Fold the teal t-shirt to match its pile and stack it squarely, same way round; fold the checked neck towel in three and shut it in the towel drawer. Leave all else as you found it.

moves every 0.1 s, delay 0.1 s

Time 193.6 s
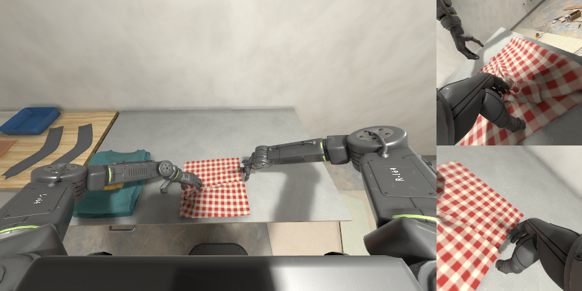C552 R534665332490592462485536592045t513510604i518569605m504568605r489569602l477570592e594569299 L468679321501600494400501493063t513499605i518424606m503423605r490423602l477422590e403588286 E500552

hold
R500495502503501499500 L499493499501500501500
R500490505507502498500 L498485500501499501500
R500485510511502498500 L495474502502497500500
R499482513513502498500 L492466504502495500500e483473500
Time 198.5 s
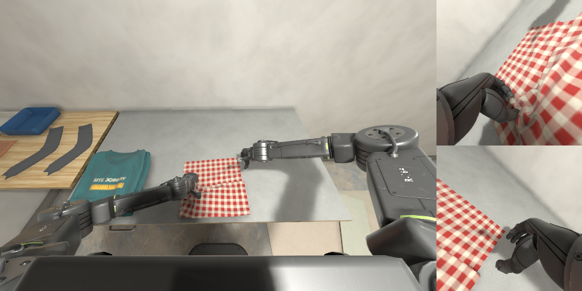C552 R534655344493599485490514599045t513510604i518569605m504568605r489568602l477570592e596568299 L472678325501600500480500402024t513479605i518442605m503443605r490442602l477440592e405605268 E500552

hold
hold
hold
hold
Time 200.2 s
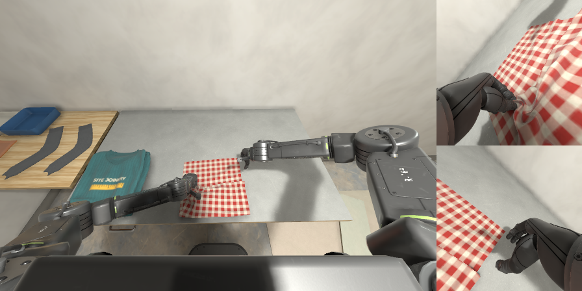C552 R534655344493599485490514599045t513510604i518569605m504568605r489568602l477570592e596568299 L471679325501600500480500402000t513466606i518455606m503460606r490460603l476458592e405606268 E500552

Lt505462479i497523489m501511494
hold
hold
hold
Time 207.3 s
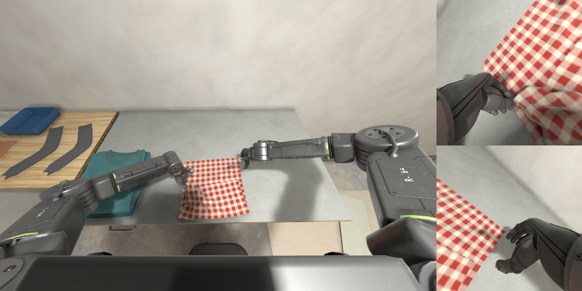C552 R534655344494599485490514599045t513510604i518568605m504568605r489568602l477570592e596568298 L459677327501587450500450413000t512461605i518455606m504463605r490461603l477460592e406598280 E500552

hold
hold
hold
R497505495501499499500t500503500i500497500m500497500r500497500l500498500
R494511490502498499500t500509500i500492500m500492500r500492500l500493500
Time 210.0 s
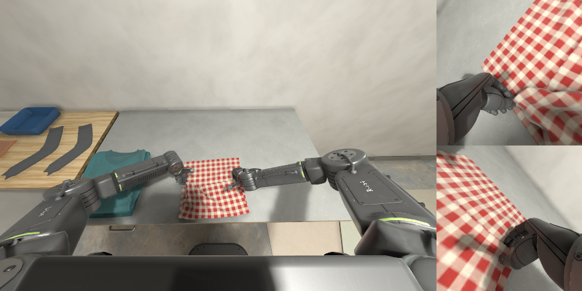C552 R525680332500600495478505597024t513521604i518557605m503557606r489558602l477560592e587587296 L459678327501586450500450414000t512461605i518455606m504463605r490461603l477460592e407598280 E500552

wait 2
R500500500t500505500i500496500m500495500r500494500l500495500
R500500502
R499500503i500496500m500495500r500494500l500495500
R499500503t500504500i500496500m500495500r500494500l500494500
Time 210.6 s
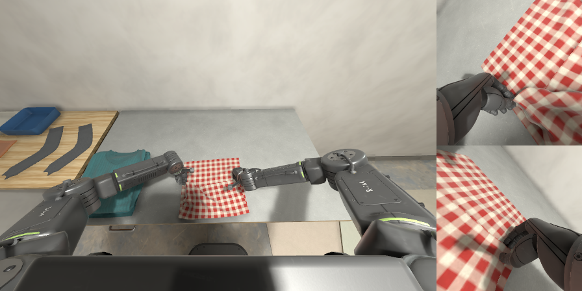C552 R525680333500600495478505597016t513525604i518554605m504553605r489553602l477556592e587587296 L459678327501586450500450414000t512461605i518455606m504463605r490461603l477460592e407598281 E500552

R499499503i500496500m500495500r500494500l500494500
R499499504t500504500i500496500m500495500r500494500l500494500e495497504
R499499504t500504500i500496500m500495500r500494500l500494500
R499499503t500504500i500496500m500495500r500494499l500494500
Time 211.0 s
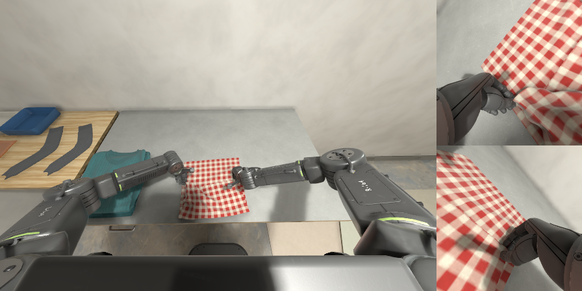C552 R525680334500600495478505597007t513528604i518549605m504547605r489545603l477549592e586587297 L459678327501587450500450413000t512461605i518455606m504463605r490461603l477460592e407598281 E500552

R499499502t500504500i500495500m500495500r500494499l500494499
Rt500505500i500495500m500495500l500494499
Rt500506500i500495500m500494500
Rt500506500i500494499
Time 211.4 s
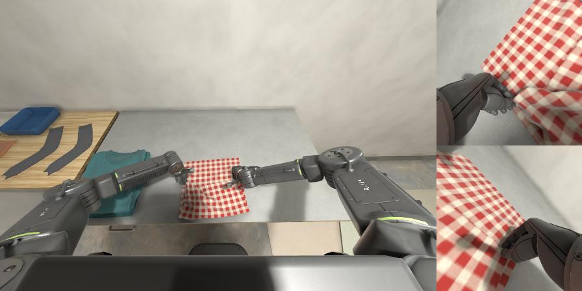C552 R524680335500600495478505597000t513531605i518545606m503542606r489539602l476541591e585586298 L459678327501586450500450413000t512461605i518455606m504463605r490461603l477460592e407598280 E500552

Rt500507499i500494498m500497499
Rt500508499i500498500
Rt501517494i499493497m501495497
Rt503528486i498486493m501492495
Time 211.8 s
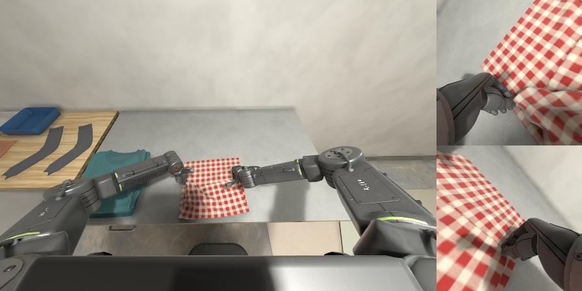C552 R524680335500600495478505597000t513535606i518542606m503539606r489539602l476540591e585586298 L459678327501587450500450413000t512461605i518455606m504463605r490461603l477460592e407598281 E500552

Rt505537479i497480489m501490493
Rt506534481m501491495
hold
hold
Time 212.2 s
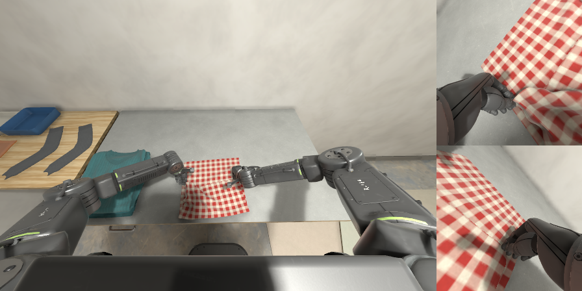C552 R524680335500600495478505597000t511543603i518541605m503538605r489539602l476540591e585586298 L459678327501586450500450414000t512461605i518455606m504463605r490461603l477460592e407598280 E500552

Rt506528483
hold
hold
Ri497480490
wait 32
R500497499501500500500
R500494498502500500500
R500492496503500500500
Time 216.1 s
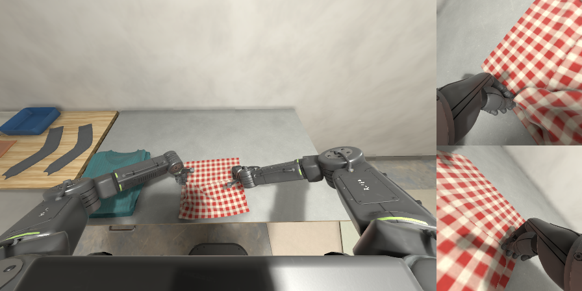C552 R524680335500600495478505597000t511546602i518541605m503537605r489539602l476540591e585586297 L459678327501586450500450414000t512461605i518455606m504463605r490461603l477460592e407598280 E500552

R501492495503500500500
R500494495
hold
R500498498
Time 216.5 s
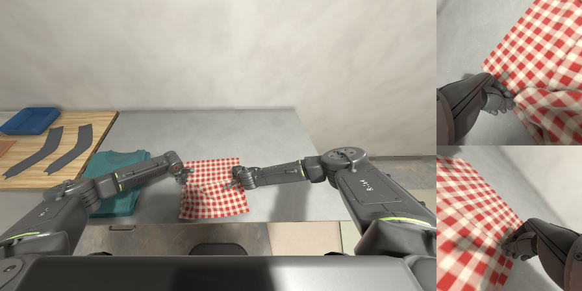C552 R524677334500600498478502598000t511546602i518541605m503537605r489539602l476540591e587586297 L459678327501586450500450414000t512461605i518455606m504463605r490461603l477460592e407598280 E500552

Rt501493502i499500500m501503500r500501500l500501500
Rt501491501i500501500m501505500r500503500l501504500
Rt500492501i501500500
Rt499494500m500503500
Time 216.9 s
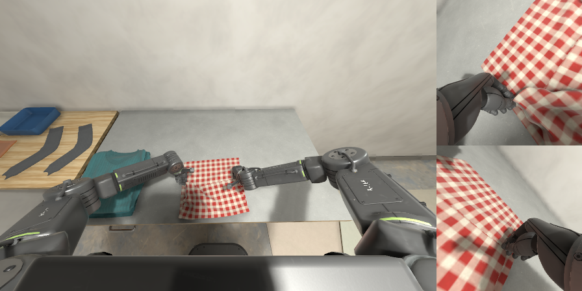C552 R524677334500600498478502598000t512544602i518543606m503539605r489540602l477541591e587586297 L459678327501586450500450414000t512461605i518455606m504463605r490461603l477460592e407598280 E500552

Rt499497500i500497499m500502501
Ri500497499r500501500
R501499497501500500500t498491502i501503501m499508502r500506501l498505501
R501499494502500500500t498479502i501514503m499519503r500512501l499511502
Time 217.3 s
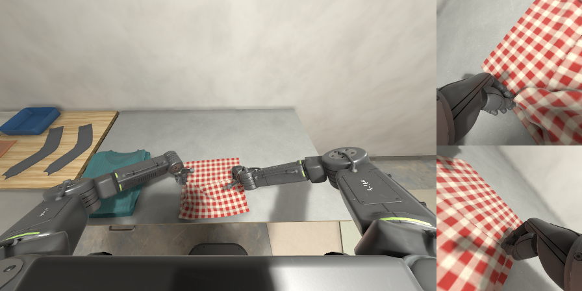C552 R524677334500600498478502598000t513542601i520543606m504539604r489542602l477544591e587586297 L459678327501586450500450414000t512461605i518455606m504463605r490461603l477460592e407598280 E500552

R502499491503500500500t498473501i501523502m498526503r500521501l498519501
R502499489503500500500t499477500i500514500m500517500r500516500l500514500
R502499489t500487500i499511499m501509498r500510499l500511499
R502499489i498508499r500504499l502506499
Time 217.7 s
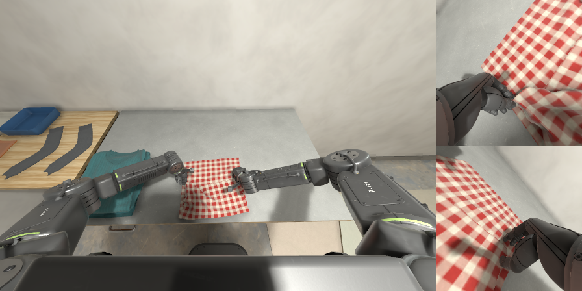C552 R525677332500600501478500598032t511516602i521561608m502563606r489562603l475562593e588587296 L459678327501586450500450414000t512461605i518455606m504463605r490461603l477460592e407598280 E500552

R502500491t501498501i498504498
R502501491t501500501i498500498
R501502491
R501502492
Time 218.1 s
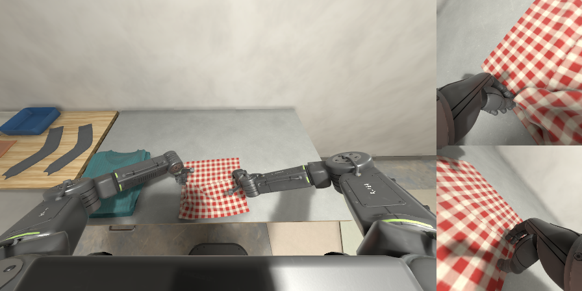C552 R525677329500600501478499598039t512513604i519565606m503565605r489565602l477567592e590587294 L459678327501586450500450414000t512461605i518455606m504463605r490461603l477460592e407598280 E500552

R501503494t501501501i499499500
R500503497
R500504498e496501502
R500504499
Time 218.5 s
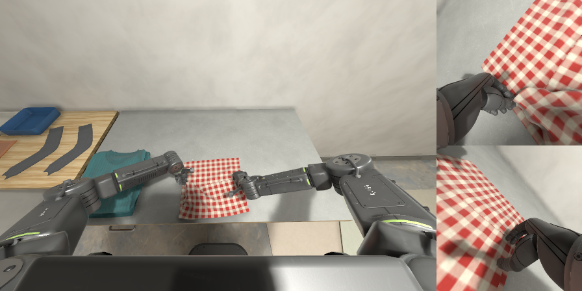C552 R526678327500600501478499598038t512514605i517565606m503565605r489565602l477567592e590588294 L459678327501587450500450413000t512461605i518455606m504463605r490461603l477460592e407598281 E500552

R500504499
R500504499
hold
hold
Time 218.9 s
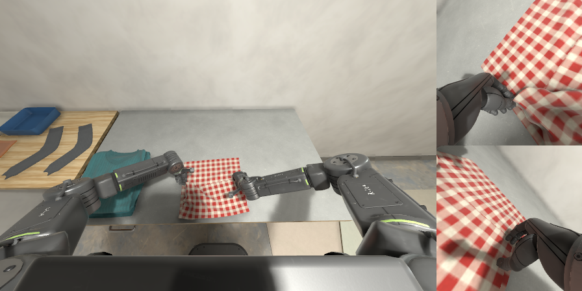C552 R525680327500600501478499598038t512514605i517564606m503565605r489565602l477567592e589589294 L459678327501586450500450414000t512461605i518455606m504463605r490461603l477460592e407598280 E500552

hold
R501501499
Ri500500499
hold
R500501499
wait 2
R501501498t500505500i500496500m500495500r500495500l500496500
R501501497
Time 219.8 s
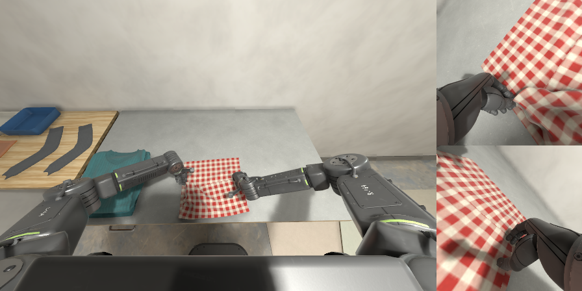C552 R525680327500600501478499598037t512514605i517564605m503565605r489565602l477567592e589589294 L459678327501587450500450413000t512461605i518455606m504463605r490461603l477460592e407598281 E500552

R501501496m500495500r500495500l500496500
R501501496t500505500i500497501m500495501r500495500l500496500
R502501495t500505500i500496501r500495500l500496500
R502501495t501505500i500496500m500495500r500495500l500496500
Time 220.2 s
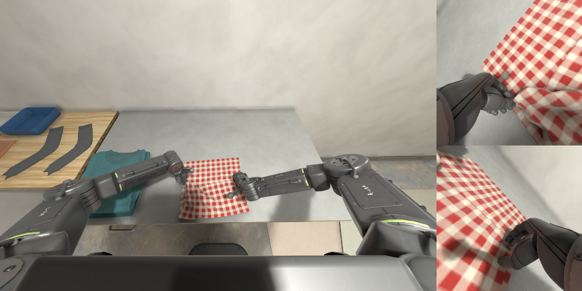C552 R526680327500600501478499598028t512518605i517560606m503559606r489557602l477561592e589589294 L459678327501587450500450413000t512461605i518455606m504463605r490461603l477460592e407598281 E500552

R502501494t500506500i500493500m500494500r500495500l500495500
R502501494t500506500i500493500m500494500r500495500l500495500
R502501494t500505500i500494500m500494500r500495500l500495500
R501501495t500506499i500493499m500494499r500495500l500495500
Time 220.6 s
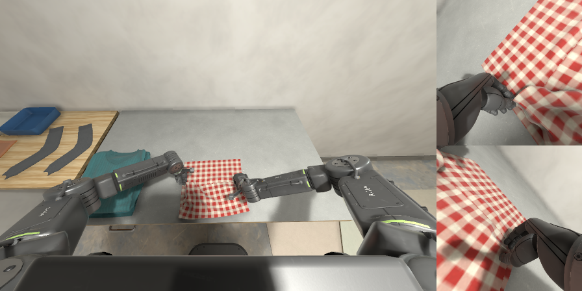C552 R526680325500600501478499598015t513524605i517553606m503552606r489551602l477555592e590589293 L459678327501587450500450413000t512461605i518455606m504463605r490461603l477460592e407598281 E500552

R501502495t500506499i500493499m500494499r500495500l500494500
Rt500505500i500494500m500494500r500495500l500494500
Rt500504500i500495500m500495500r500495500l500494500
Rt500505500i500493500m500495500r500495500l500494500
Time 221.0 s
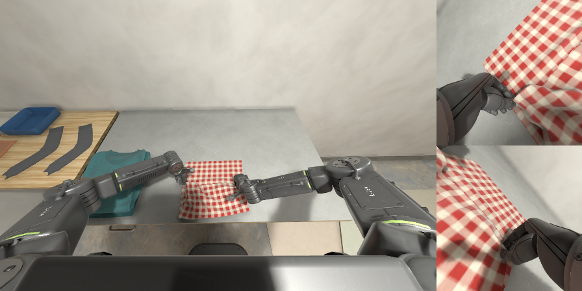C552 R526680324500600501478499598005t513528605i517548606m503546606r489545602l477548592e590590293 L459678327501587450500450413000t512461605i518455606m504463605r490461603l477460592e407598281 E500552

Rt500507499i500492498m500493499r500495500l500494500
Rt500503499i500493498m500498499r500495500l500495500
Ri500493498
Rt501517494i499492497m501494497
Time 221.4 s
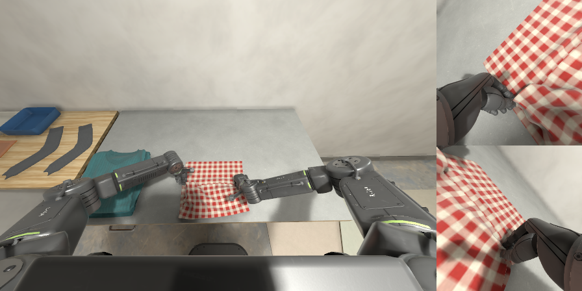C552 R526680324501600501478499598003t513528605i518544606m503544606r489539602l476541592e591590293 L459678327501587450500450413000t512461605i518455606m504463605r490461603l477460592e408598281 E500552

Rt503529488i498486494m501491496
Rt505537480i498482490m501488494
Rt504535481
hold
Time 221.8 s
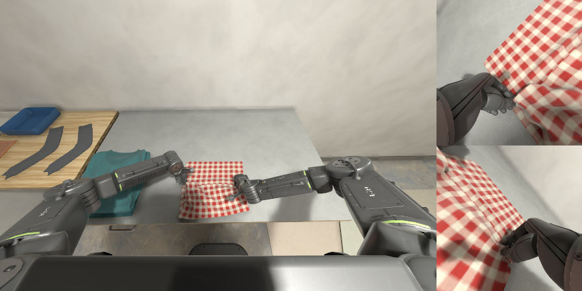C552 R526680324501600501478499598000t514532604i519544606m505543606r489538602l476540592e591590293 L459678327501587450500450413000t512461605i518455606m504463605r490461603l477460592e407598281 E500552

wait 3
R500498499499500500500
R501494499498500500500
R503489500497500500500
R505484501497500500500
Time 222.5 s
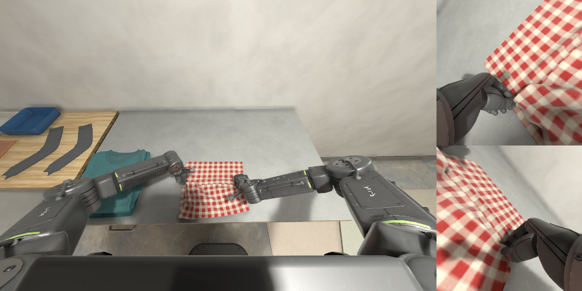C552 R526679324501600501478500598000t514533604i518544606m506544606r489538602l476540592e591589293 L459678327501586450500450414000t512461605i518455606m504463605r490461603l477460592e407598281 E500552

R506481501497500500500e508483505
R506481501497500500500e507483505
Re505487504
R503492500
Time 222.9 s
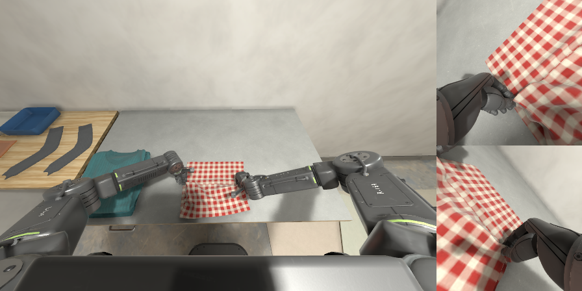C552 R528674324501600497478503598000t514533604i518544606m506544606r489538602l476540592e593585294 L459678327501587450500450413000t512461605i518455606m504463605r490461603l477460592e407598281 E500552

hold
hold
hold
hold
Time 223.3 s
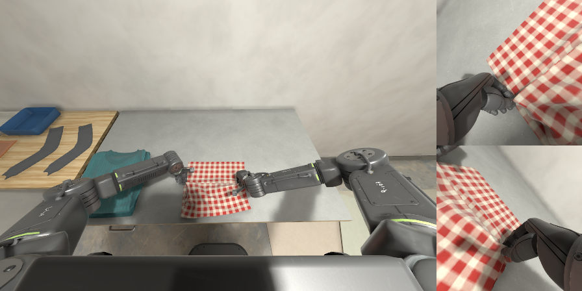C552 R529672325501600496478504598000t514533604i518544606m506544606r489538602l476540592e594583294 L459678327501586450500450414000t512461605i518455606m504463605r490461603l477460592e407598280 E500552

R500505499
R500510499 L500499500
R500514498
R501515499 L500499501
R501515499 L500499501
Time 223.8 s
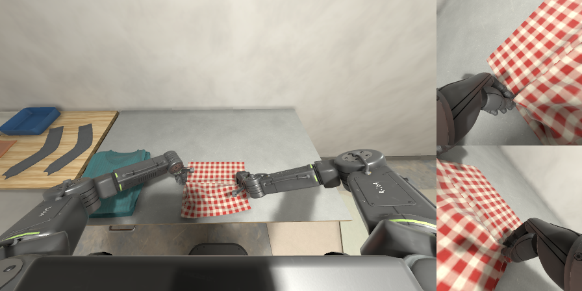C552 R528675325501600496478504598000t514533604i518544606m506544606r489538602l476540592e593584294 L459678327501587450500450413000t512461605i518455606m504463605r490461603l477460592e407598281 E500552

R501515498
R500511498 L500499500
hold
R500502499
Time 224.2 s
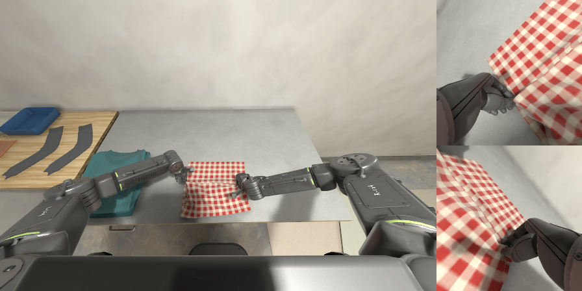C552 R529679324501600496478504598000t514533604i518544606m506544606r489538602l476540592e592587293 L458678328501587450501450413000t512461605i518455606m504463605r490461603l477460592e408598281 E500552

hold
hold
R500502500502500500500t503529484i498483492m498490494r500503500l500502500 L500499500501500500500t505470484i497520491m500506496r500498500l499498500
R500502500504500500500t501511495i499498498m498501498r499512502l498509501 L500498501502500500500t502489495i499506497m500494500r499491501l498491501
R500502502t499489500i499513501m498516500r500521501l499522501 L499498501503499500500t500513499i499489499m499479502r498478502l498481501
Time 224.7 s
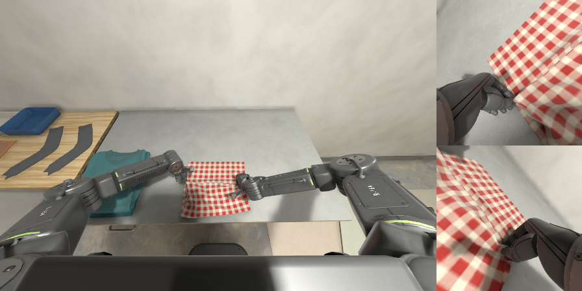C552 R529680325501600497478504598000t514533604i518544606m506544606r489538602l476540592e592588293 L458678328501587450500450413000t512461605i519455606m504462605r490461603l477460592e408598281 E500552

Rt499481500i499516500m498521500r500521500l500523500 L499498501503499500500t500519500i499483499m499478501r499480500l500479500
R500501503t499477501i500517499m499518499r501512499l502515499 L498498502504500500500t501522500i498483498r501487499l501488499
R500501503t500487500i500518498m499514498r501508499l502507498e496498504 L499497502504500500500t500516500i499490499m500492499r501494498l501494499
R499501503t500496500i500514498m499509499l501503499 L499497502504500501500t500507500i500497500r501497499l501496499
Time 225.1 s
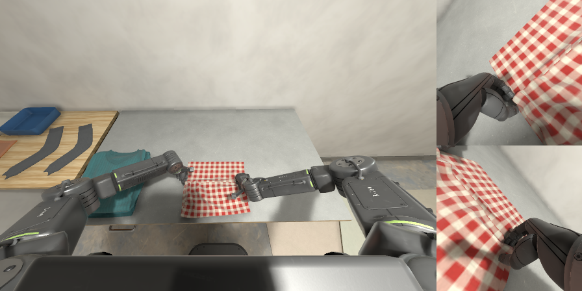C552 R529680326501600500478500598029t513518604i517558605m504562605r489560603l476564593e592589292 L458677329501588453501453412024t513477604i518440605m504441606r489440603l475439592e407598280 E500552

R499500503i500510499 L499497501504500501500
R499500503m500500501 L498497501504500500500l501498500
R500500504t501507500i500498501m500501501r500499500l500499500 L498497501504500500500i500501500e496496500
R500500504t501515498i500490501m501498501 L499497501504500500500
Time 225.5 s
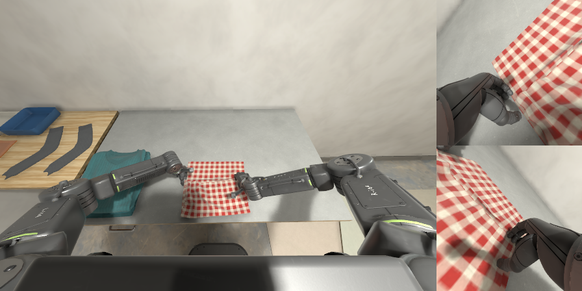C552 R528680327501600499478501598045t512513604i517572604m503569604r490564602l477567592e591588293 L458676330501590457501457410035t513484604i518437605m504437605r490437602l476435592e406598280 E500552

R500500504t502523495i500485500m501496500 L499498502504500500500
R499500504t502522494i500486499m500495500r500499500l500499500 L499498502504500500500
R499500503t501510497i500492499m500496500r500497500l500496500 L498498501
Rt500500501i500497500m500497500r500495500l500494500 L499498500502500500500
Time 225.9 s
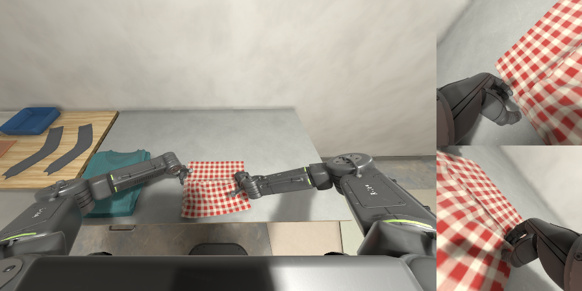C552 R528680328501600500478501598015t514534600i517559604m504564604r490563602l477565592e590588294 L457676331501592461501461408034t513484604i518437605m504437605r490437602l477435592e405597279 E500552

Rt499494503r500495500
Rt499493503i500501501m500500501r500496500l500496500 L501499500501500500500
Rt499494502m500500501r500497500
Rt499495502i500502501l500498500
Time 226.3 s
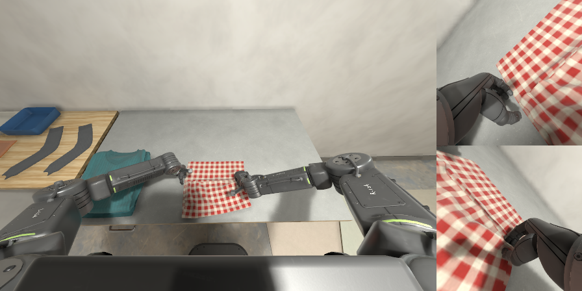C552 R528680329501600500478500598014t513532602i517556604m504561604r490558602l477559592e590588294 L457675331501593462501462407034t513484604i518437605m504437605r490437602l477435592e404596279 E500552

L500499499
Rr500499500l500499500
Rr500498500l500499500
R500499499t500499500 L500499499501500500500
R500491500l500499500 L498494501503500500500
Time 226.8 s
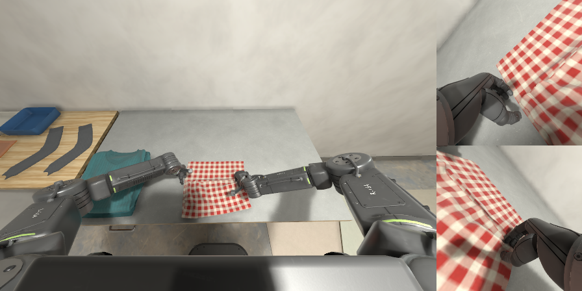C552 R528680329501600500478500598019t512527604i517557605m504561605r490555602l476557592e590588294 L457675331501593462501462407034t513484604i518437605m504437605r490437602l477435592e404596279 E500552

R501481501t500498500 L495488504507500500500
R502471504 L492481510511500500500
R506466508500501500500t500493501i500502500m500499500r500506500l501505500e512476505 L492477515515500500500
R515468518500502500500t500488501i500507500m500504500r500509500l500510500e513474505 L493477520516500500500
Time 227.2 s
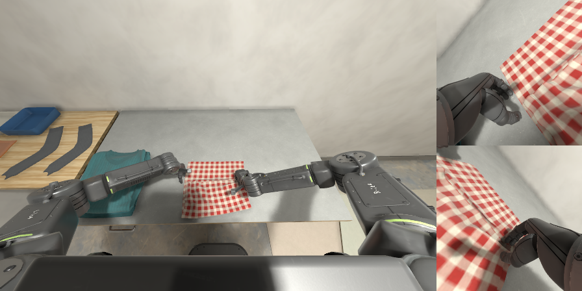C552 R528676329501600500478500598021t512526604i517558605m504561605r490554602l476556592e592585294 L456673332501595468501468405034t513484604i518437605m504437605r490437602l477435592e402595278 E500552

R524473528500504500500m500504500r500509500l500509500e514474503 L495480524516500501500
R529481533500505500500r500506500e512480501 L498486523513500500500
R528488532500505500500e509483501 L499490520510500500500
R520494522500504500500 L500495513507500500500
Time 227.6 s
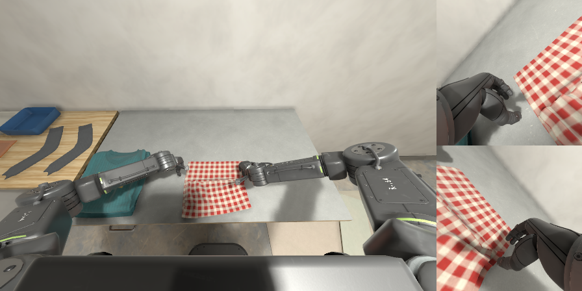C552 R534667336501600500482501598037t512515605i517565605m503565605r490564602l477566592e596578295 L454667340501599484501484401034t513484604i518437605m504437605r490437602l477435592e400594277 E500552

R511497511 L500497507
R505498504
hold
hold
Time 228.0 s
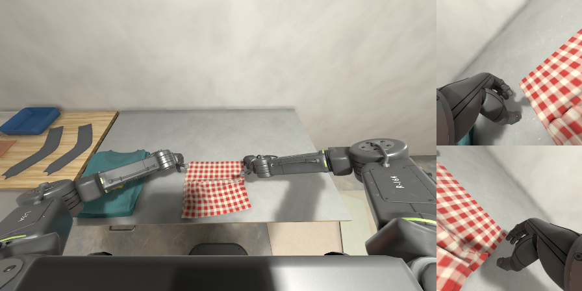C552 R539665342501600499485501599038t512514605i517565605m503565605r490565602l477566592e597575295 L454665344501599490501490401034t513484604i518437605m504437605r490437602l477435592e400594277 E500552

hold
R493504508500505500500t500498500i500502500m500502500r500502500l500502500 L514503505503500500500t500504500i500496500m500496500r500496500l500496500
R487508517499510500500 L527507511506500500500
R483514524499512500500 L534513516507500500500
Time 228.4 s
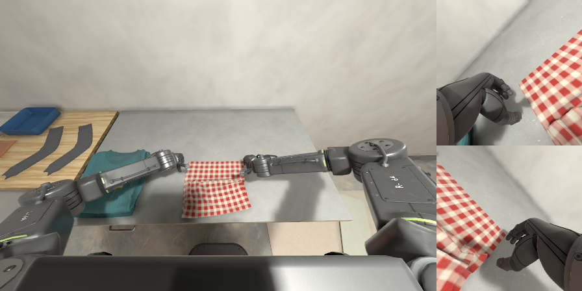C552 R539665343501600499486501599039t512514605i517565605m503565605r490565602l476567592e597575296 L454665344501600490501490400036t513485604i518437605m504436605r490436602l477434592e400594277 E500552

R486518526499511500500 L530519518507500500500
R490524524 L520525519
R495527521500504500500 L510528518
R498522513 L504521513
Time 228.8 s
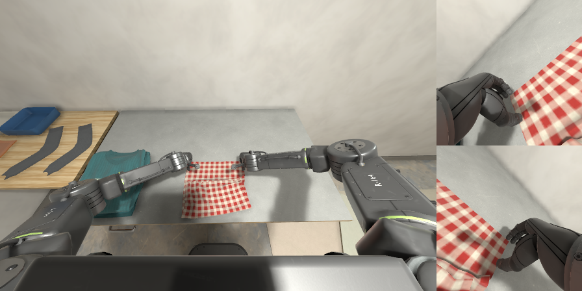C552 R534671350500600498498502600042t512512605i517567605m503567605r490567602l476568592e588580299 L464671350501600497501497400042t513488604i518434605m504433605r490433602l477431592e410600280 E500552

L501512507
R500505502 L500504502
hold
hold
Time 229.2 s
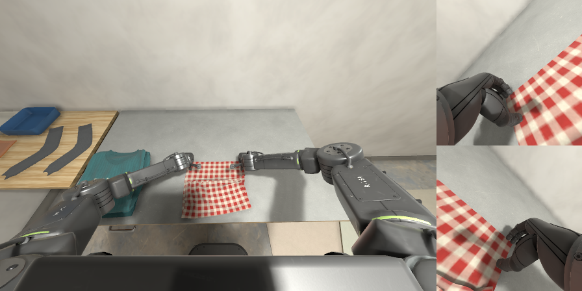C552 R533677354500600498499502600042t512512605i517567605m503567605r490567602l476568592e583584299 L465676353501600498501498400042t513488604i518434605m504433605r490433602l477431592e414602282 E500552

R500499499
R500500499 L500500499
R500503499e495499502 L500504499e503499504
R500507499499500500500 L500508499499500500500
R500510500498500500500 L500510500498500500500
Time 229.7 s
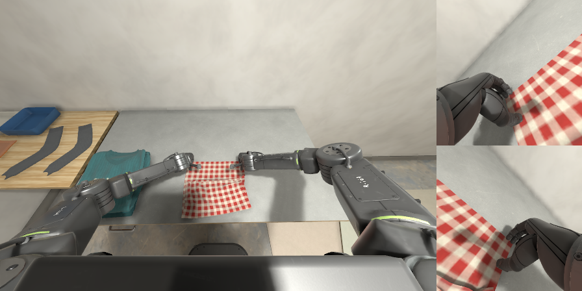C552 R533677354500600498499502600042t512512605i517567605m503567605r490567602l476568592e583584299 L465677353501600498501498400042t513488604i518434605m504433605r490433602l477431592e414602282 E500552

R501511500 L500511500
R501509499498500500500 L500508499
L500505499
hold
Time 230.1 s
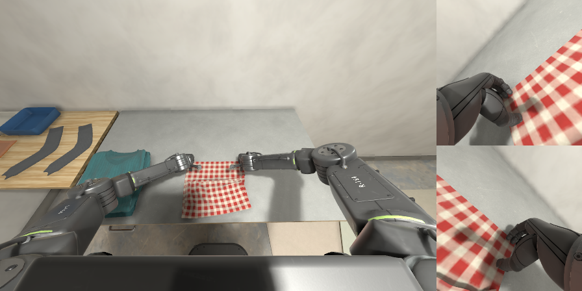C552 R533680355500600496499504600041t512512605i517566605m503566605r490567602l476568592e581585300 L465680354501600497501497400042t513488604i518434605m504434605r490433602l477431592e416603283 E500552

hold
R500504499 Lm499500501
Rm500500501
hold
Rt500504500i501498501m500498501r500497500l500498500 Lt500497500i500502501m500502501r500503500l500502500
Rt500505500i500495501m500496501r500495500l500495500 Lt500495500i500505500m500505500r500505500l500504500
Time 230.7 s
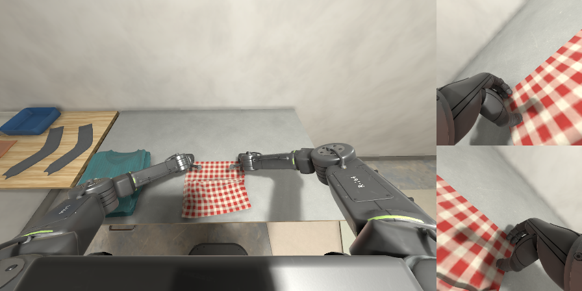C552 R533680355500600496499504600041t512512605i517566605m503566605r490567602l476568592e580586301 L465680355501600497501497400042t513488604i517434605m503434605r490433602l477431592e416603284 E500552

Rt500506499i500495500m500495500r500495500 Lt500495500r500505500l500504500
Rt500506500i500494500m500495500r500495500l500495500 Lt500495500i500505500m500505500r500505500l500504500
Ri500494500m500495500r500494500l500495500 Lt500496500i500505500m500504500r500505500l500504500
Rt500504500m500495500r500494500l501495500 Lt500496500m500504500r500505500l500504500
